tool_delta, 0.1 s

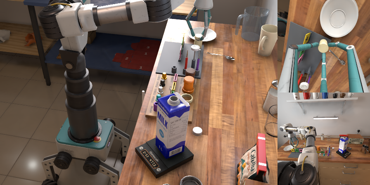R 293 784 1395, 0 100 -1, 95 0 -30, 39, tips 0 -27 198, 21 13 199, -23 14 199. Base. Camera 1770, 0 63 77, 100 0 0

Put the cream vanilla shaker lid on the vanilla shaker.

R498498487500500500505t500498500i503501500m497501500 B500500500
